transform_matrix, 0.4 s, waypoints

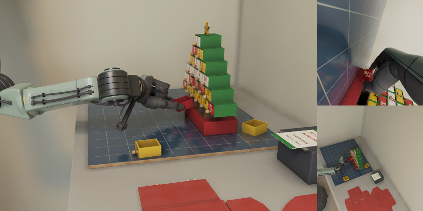R 638 -31 60, 92 8 -38, -9 100 0, 23, tips 19 28 149, 20 86 150, 8 54 76, -13 51 68. Base. Camera 375 -938 363, 22 93 -31, 97 -23 -1
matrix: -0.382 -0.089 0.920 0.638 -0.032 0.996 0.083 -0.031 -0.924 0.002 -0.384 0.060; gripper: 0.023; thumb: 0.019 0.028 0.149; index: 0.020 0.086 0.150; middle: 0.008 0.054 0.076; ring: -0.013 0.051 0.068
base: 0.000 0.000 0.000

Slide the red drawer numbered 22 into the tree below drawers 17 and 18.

matrix: -0.499 -0.023 0.866 0.655 -0.013 1.000 0.020 -0.028 -0.866 -0.001 -0.499 0.068; gripper: 0.008; thumb: 0.020 0.038 0.147; index: 0.021 0.075 0.148; ring: -0.013 0.051 0.067
